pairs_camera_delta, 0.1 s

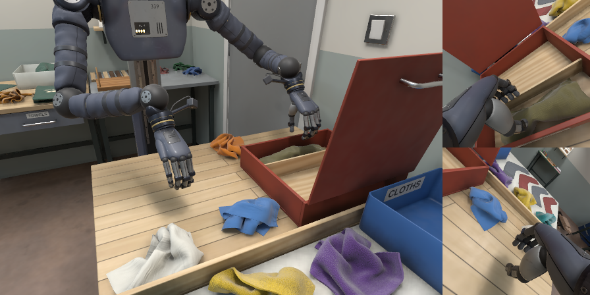R -105 81 725, 0 89 46, 55 38 -74, 38, tips 15 20 124, 21 74 125, 4 73 125, -12 74 122, -28 76 109. L 264 -52 923, -1 89 46, -48 -41 78, 50, tips 15 -14 124, 21 -79 125, 4 -79 125, -13 -79 122, -27 -82 110. Base. Camera 1304, 1 -89 -46

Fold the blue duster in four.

R: position x=+38 y=+5 z=+3 rotation rx=+0.5 ry=+0.3 rz=+0.4 grip=+1 thumb thumb_x=+0 thumb_y=+0 thumb_z=+0 index index_x=+0 index_y=+0 index_z=+0 middle middle_x=+0 middle_y=+0 middle_z=+0 ring ring_x=+0 ring_y=+0 ring_z=+0 little little_x=+0 little_y=+0 little_z=+0 | L: position x=+0 y=+0 z=+0 grip=+1 thumb thumb_x=+0 thumb_y=+0 thumb_z=+0 index index_x=+0 index_y=+0 index_z=+0 middle middle_x=+0 middle_y=+0 middle_z=+0 ring ring_x=+0 ring_y=+0 ring_z=+0 little little_x=+0 little_y=+0 little_z=+0 | base forward=+0 left=+0 turn_left=+0.0
